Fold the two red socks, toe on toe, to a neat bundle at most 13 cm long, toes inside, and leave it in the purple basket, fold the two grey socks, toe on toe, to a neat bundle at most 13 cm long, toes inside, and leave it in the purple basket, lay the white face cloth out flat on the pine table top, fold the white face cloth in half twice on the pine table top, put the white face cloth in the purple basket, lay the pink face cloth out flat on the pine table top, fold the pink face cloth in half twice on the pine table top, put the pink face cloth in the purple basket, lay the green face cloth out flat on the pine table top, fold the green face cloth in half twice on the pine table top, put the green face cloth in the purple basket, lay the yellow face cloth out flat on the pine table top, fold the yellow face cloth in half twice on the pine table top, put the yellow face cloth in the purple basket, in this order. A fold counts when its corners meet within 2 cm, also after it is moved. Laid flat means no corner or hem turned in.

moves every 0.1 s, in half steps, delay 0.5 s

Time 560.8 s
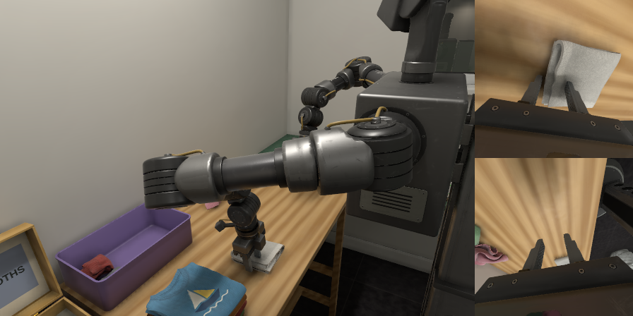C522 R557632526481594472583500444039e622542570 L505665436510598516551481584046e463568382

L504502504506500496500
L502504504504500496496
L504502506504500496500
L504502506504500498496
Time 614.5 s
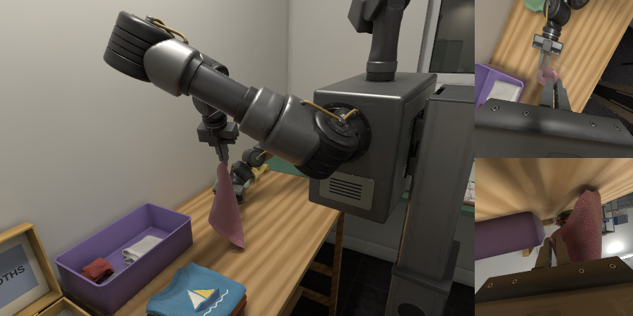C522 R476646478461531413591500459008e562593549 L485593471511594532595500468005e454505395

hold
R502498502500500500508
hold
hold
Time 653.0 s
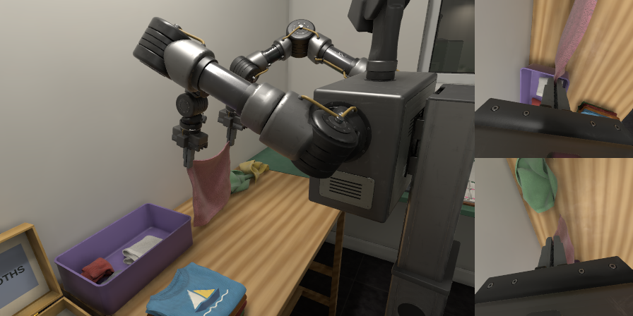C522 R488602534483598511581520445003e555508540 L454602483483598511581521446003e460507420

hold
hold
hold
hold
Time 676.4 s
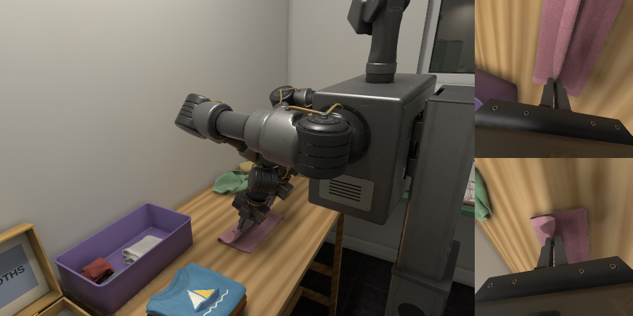C522 R521654502467592522576540448005e542565540 L497655465468592522576539448005e472553453

R510512496500500502500 L508512494e510514506
R506506498
hold
hold
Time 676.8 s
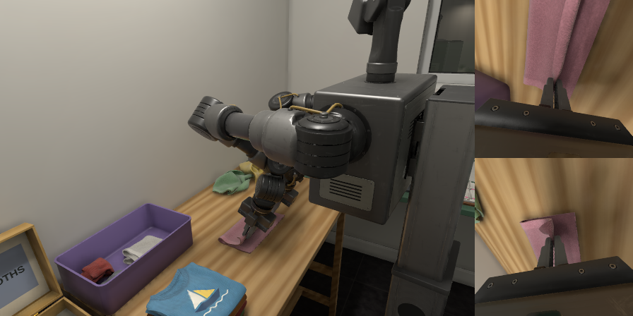C522 R524659499467592523576540449005e541570537 L500659463466591523576541449005e478557459

hold
Le518482513
L502500500e533464529
Le549454536
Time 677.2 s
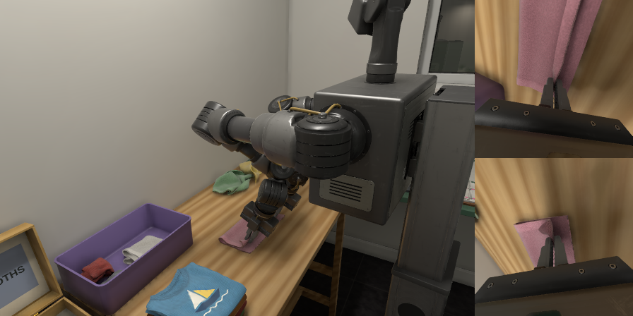C522 R526662498466591523576541449005e541573536 L502662462466591523576541449005e480560460

R500500500500500500510 L502498500500500500510e551456534
R500500500500500500506e494490494 L500498500500500500506e533468521
R502500498500500500516e490486492 L500498498500500500517e510492506
Re490484492 L502500496
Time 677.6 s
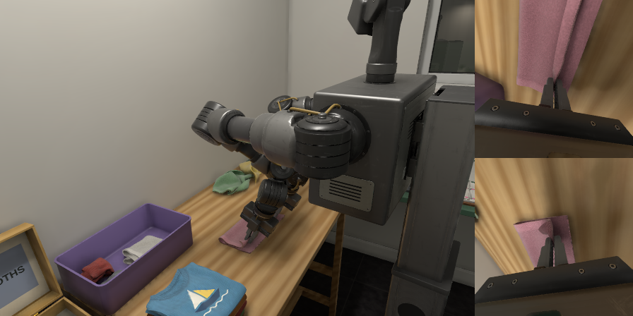C522 R526662498466591523576541449005e541572535 L502662462466591523576540449005e481559460

R502500496500500500513 L502500496500500500512
R504498496500500498500 L506498496498500498500
R510498494498500496500e496490500 L512498494496500496500e480506491
R514496493496500494500e496482500 L514496491496500494500e475510485
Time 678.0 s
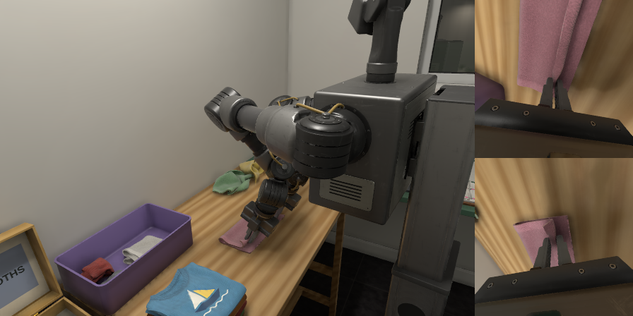C522 R526662498466591523575541449014e540572535 L502662462466591523576541449013e490551466

R516498489494500492504e494478498 L514498487496500492504e471508483
R516498487494500492500e492478496 L516498487496500492500e477508485
R516496487494500492500e494478494 L518496489494500492500e477508485
R516494489494500492500e496476500 L518494491494500492500e475508483
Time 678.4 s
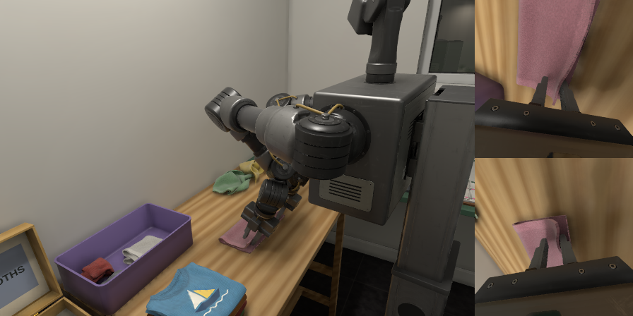C522 R527662498466591523576540449024e539570534 L503662461467592523576540449024e490552466

R518492489492500490500e500474506 L516492489492500490500e467504475
R516488491492500488500e504476512 L514490489492500488500e461500469
R514484491493500486503e507478518 L514486491490500488503e459500470
R506474496491500486500e515468525 L506474496490500488500
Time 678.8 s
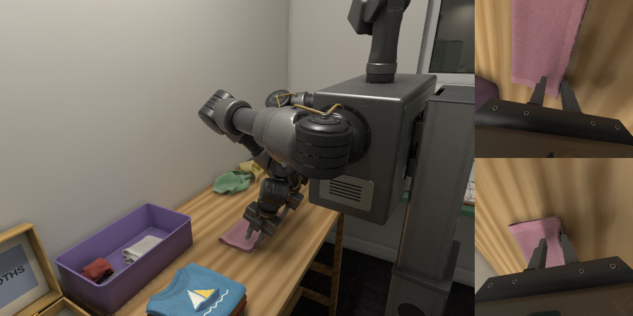C522 R530662496471594520577535447028e538566533 L506661459471594520578535448028e485553463

R498462502491500486504e519458533 L498462502491500486500
R492454506489500486500 L492454506491500486500
R490456506489500486500 L490456508491500484500
R492468506492500490500 L492468506492500488500
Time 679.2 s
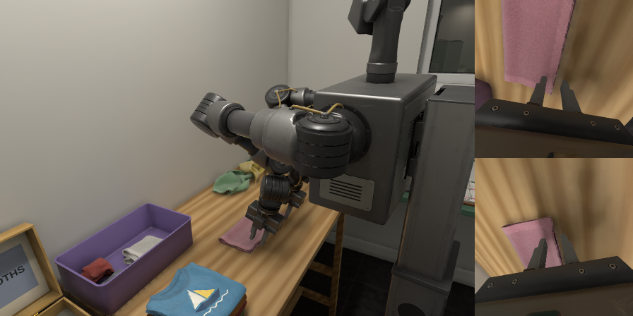C522 R533660494477596515579528446028e537562533 L509660457477596515580527446028e479554459

hold
hold
hold
hold
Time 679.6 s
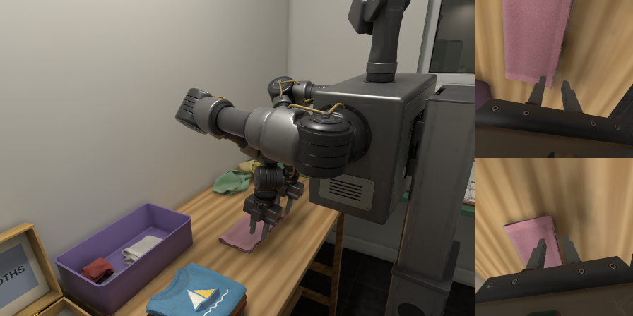C522 R533653494487599509582516445032e541554539 L509653457486599509582517445031e470548451

hold
L500500500
R500502500
hold
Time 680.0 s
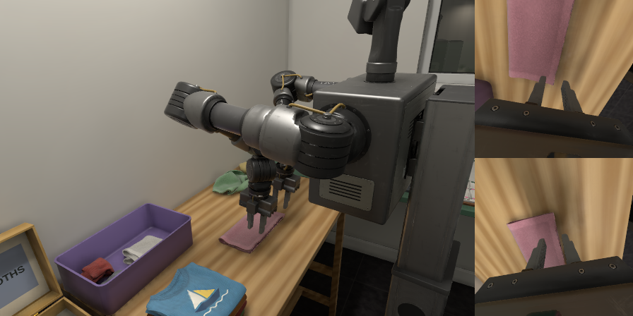C522 R532649494491599506582511444032e543550543 L508649457492599506582510444031e466544446

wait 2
R501494516498506498500 L504498508500486498503
R505486534496512496500 L507496516498472496500
R506480550496514496500 L509492524498466494500
R508478560496514496503 L511492530498464494500
